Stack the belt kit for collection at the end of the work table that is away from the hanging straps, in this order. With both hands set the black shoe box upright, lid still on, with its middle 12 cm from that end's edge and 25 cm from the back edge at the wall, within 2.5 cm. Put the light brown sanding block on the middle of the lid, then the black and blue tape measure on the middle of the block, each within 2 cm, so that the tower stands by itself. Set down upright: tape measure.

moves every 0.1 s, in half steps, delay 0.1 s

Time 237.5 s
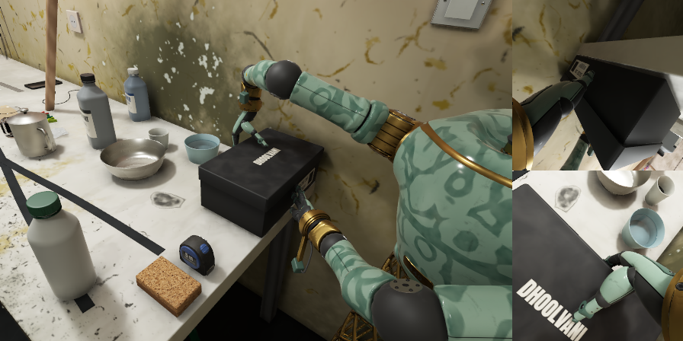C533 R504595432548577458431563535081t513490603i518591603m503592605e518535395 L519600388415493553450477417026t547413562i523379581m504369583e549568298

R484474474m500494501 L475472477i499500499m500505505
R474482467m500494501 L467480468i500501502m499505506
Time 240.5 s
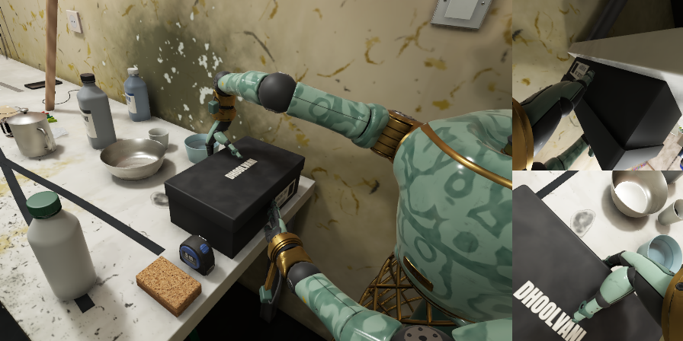C533 R488597417548577458431563536081t513489603i518586605m504589606e515539386 L504602372416493554449477417024t547413562i522380582m502371586e550571287

R503502497 L496500496m503510509
R494502506 L503500489
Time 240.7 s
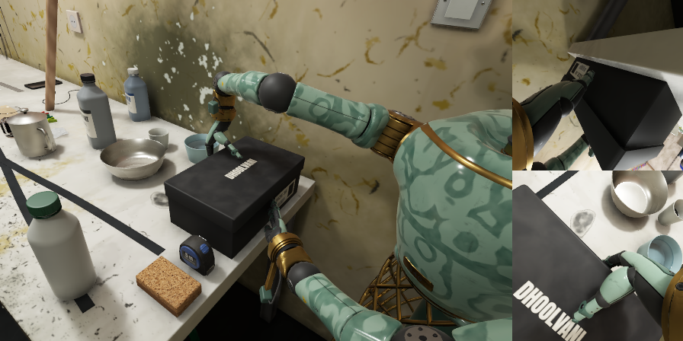C533 R488597417548577458431563536081t513489603i518586605m504589606e515540386 L504602372416493554449477417024t547413562i522379581m502372587e550571287

R490502513m500500499 L510500485i500499498m503509508
R488500514m500501499 L514500483i500499498m502504503
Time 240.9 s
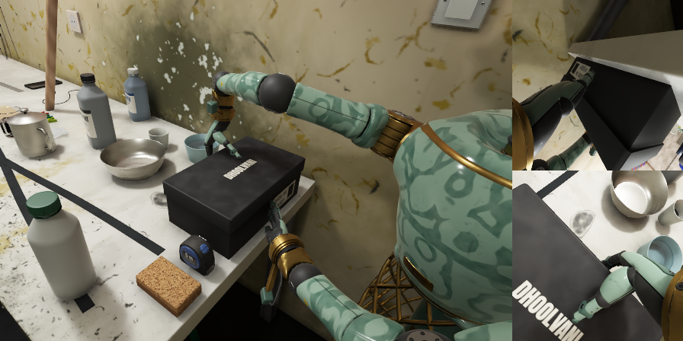C533 R486597418549576457431563535081t513489603i518580606m504588606e516541389 L505602371415493553450477417021t547413562i523380582m504377592e550572284

R490500510 L514500486m501502501
R496500504i500509499 Lm499494494
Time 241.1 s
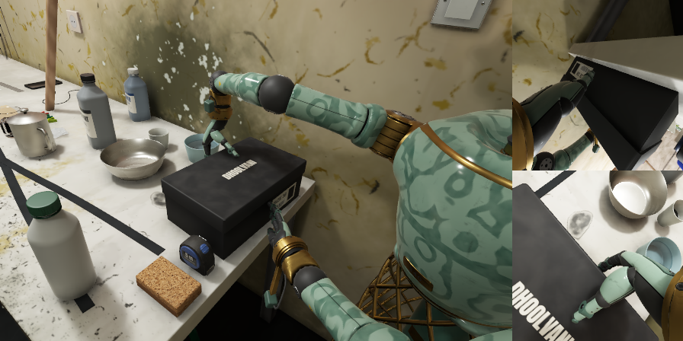C533 R485597420549576457431564535080t513489603i517575607m504589605e516542392 L506602369415493552451477416019t547413562i522381583m505381594e551572282

R501500501i500513498 Lm499492493
Ri500513497 Lm499493494
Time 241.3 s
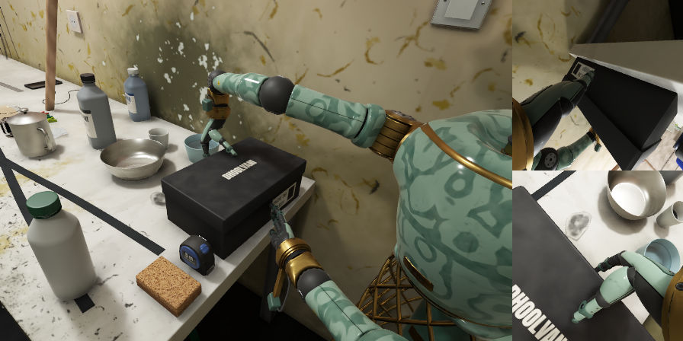C533 R484597420549576457431564535081t513489603i518576607m504589605e516543393 L507602369415493552451477416020t547413562i522381583m505380593e551572282

Lm499495496
R500492500t500505501i500498500m500495500 L507500493
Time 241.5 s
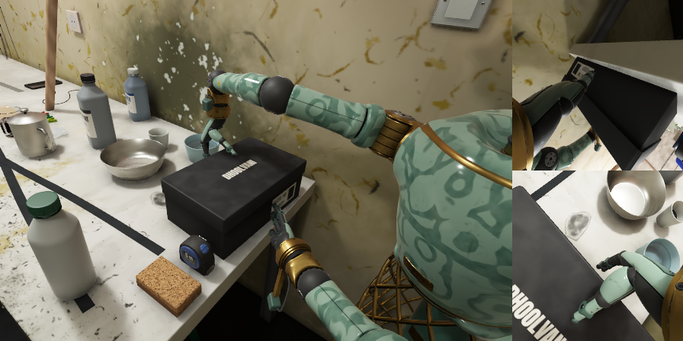C533 R484597420549576457431564535081t513489603i518586605m504589605e516543393 L507602369415493551451477416023t547413562i522381583m504373588e551573282

R494474506 L513496482m500499498e506502477
R494454506t500504501i501500500m500499500 L523492472m500499499
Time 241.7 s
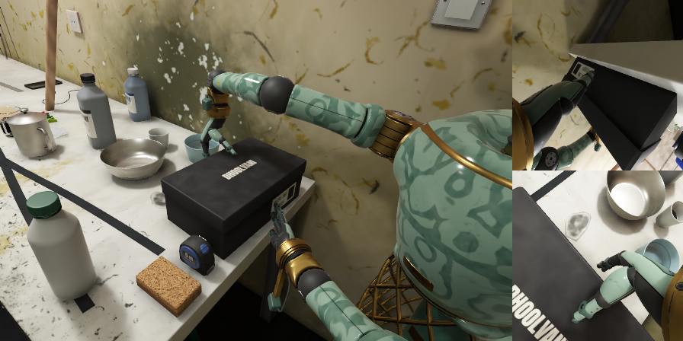C533 R484596421549576457431564535081t513492604i517584606m504587605e516542394 L508602368414493551451477416024t547413562i522381583m504371586e551573280

R499438501t500508502i500499500m500499501 L539492468
R499434490499496501500t500501500i500503499m500499500 L547494468m500500499
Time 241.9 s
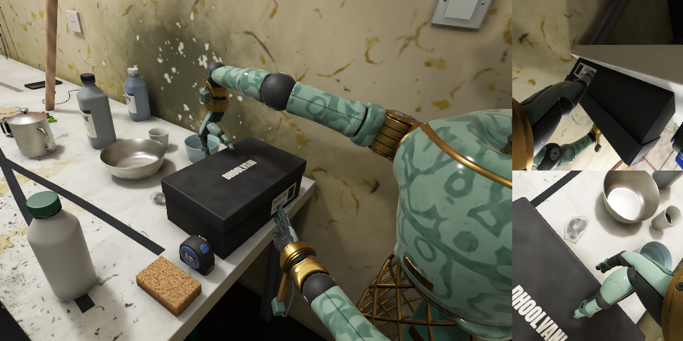C533 R483590421549576457431564535077t513494604i518582606m504586605e518539396 L510601364414493551451477416024t547413562i522381583m504371585e553572275

R498444472497488506500 L551498473m500501500
R494460453496480510500 L549500478m500501500
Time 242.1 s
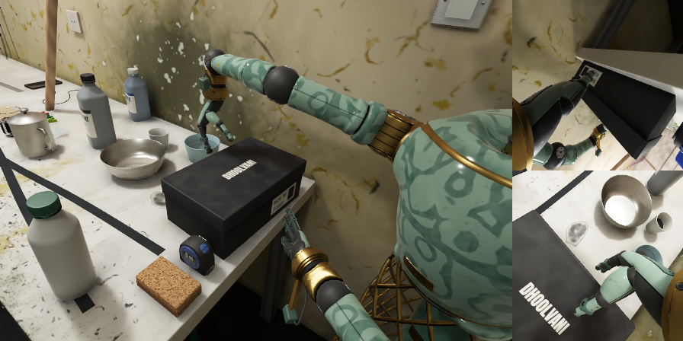C533 R482584421549576458431564534073t513497605i517580607m504585605e518538397 L515600362414493551451477416024t547413562i522381583m504370585e553572273

R489472433493474513500t500498500 L539500482
R487482423493470515500 L527502488
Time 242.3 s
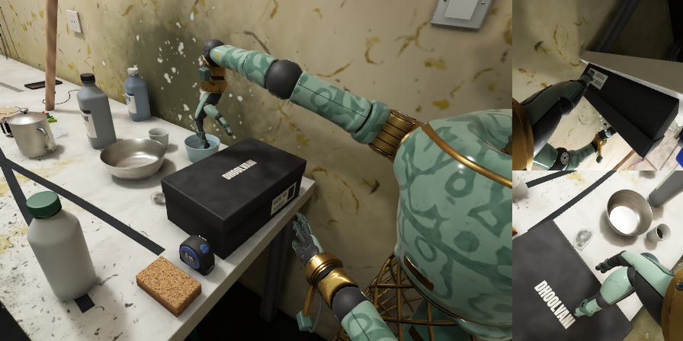C533 R481578414549578461424561525075t513495604i517581607m504584605e518533390 L521600359414493551451477416024t547413562i522381583m504372585e554571269

R487490421491468517500 L514502495500500500500
R487496421491468517500
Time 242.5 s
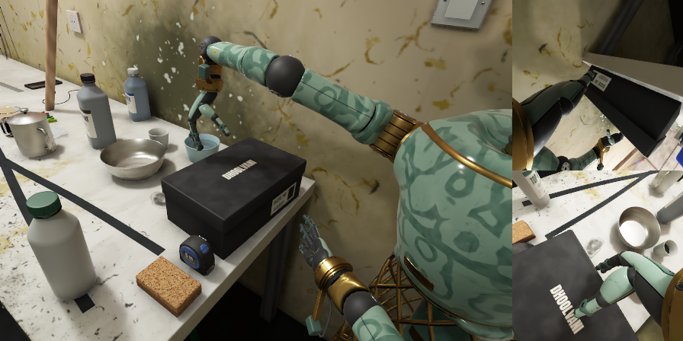C533 R479577405549580465418556514076t513494605i517581607m504584605e518531383 L523600358414493551451477416024t547413562i522381583m504372585e555571268

R487500421491468517500
R487504421491468517500 L501500499
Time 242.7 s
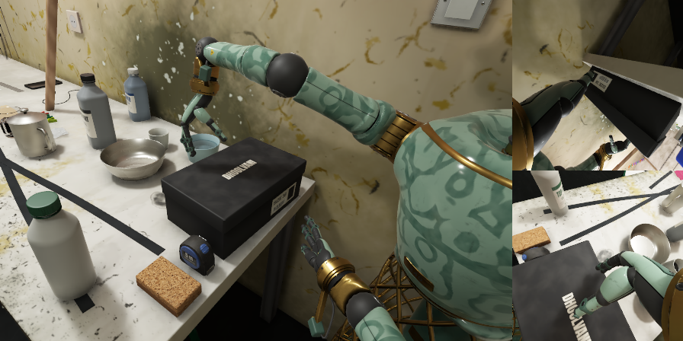C533 R478576399548581467415552505076t513494605i517581607m504584605e518530380 L523600358414493551452477416024t547413562i522381583m504372585e555571268

R487508421490468515500
R489512422490468515500e508494470
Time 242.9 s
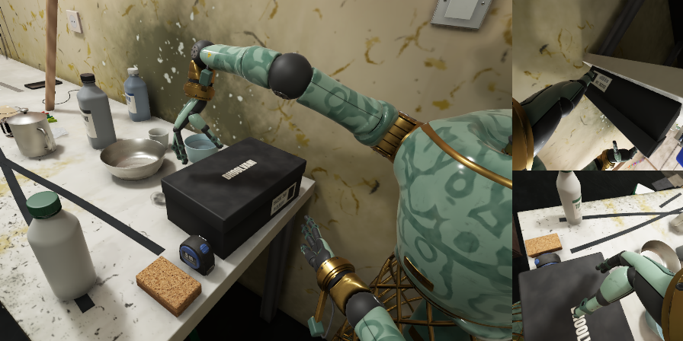C533 R475577388547584471412545489076t513494605i517581607m504584605e519529372 L523600358414493551451477416024t547413562i522381583m504372585e555571268

R489516425491468517500
R489520425491468517500
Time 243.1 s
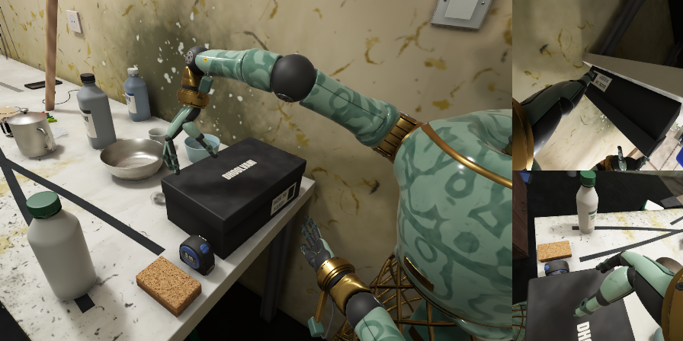C533 R474578381546585473411541479076t513494605i517581607m504584605e520528371 L523600357414493551451477416024t547413562i522381583m504372585e555571268

R492524425491468517500
R493528426491468517500
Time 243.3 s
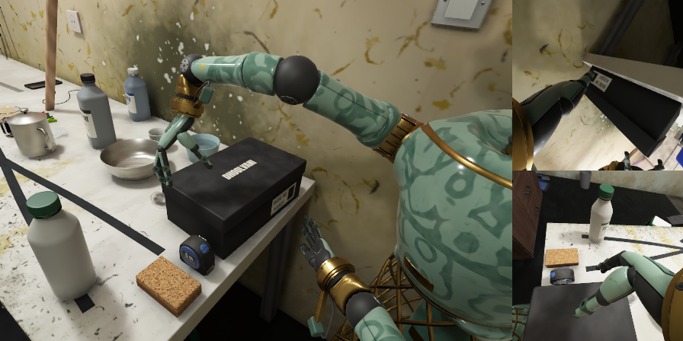C533 R473580373543587476412535467076t513495605i517581607m504584605e520529367 L523600358414493551451477416024t547413562i522381583m504372585e555571268

R493532429491468517500
R496534432491468517500
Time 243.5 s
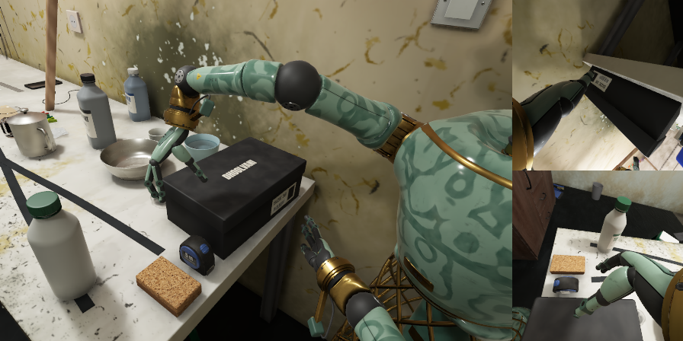C533 R471583365541589479415528455076t513495605i517582606m504584605e520530364 L523600358414493551451477416024t547413562i522381583m504372585e555571268

R497540433491468517500
R498544438490470515500
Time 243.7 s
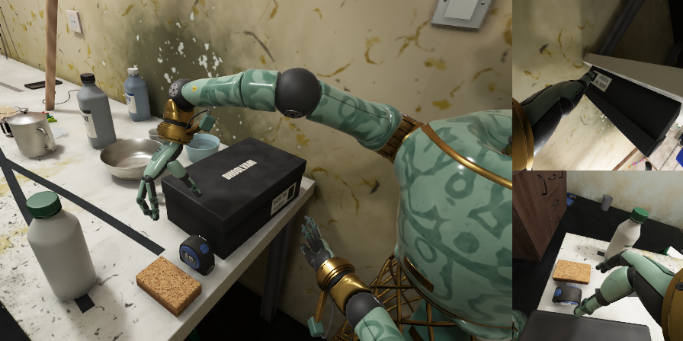C533 R470587357538591481420521444076t513495605i517582606m504584605e520532362 L523600357414493551451477416024t547413562i522381583m504372585e555571268

R503546442490470515500
R504548446491470517500
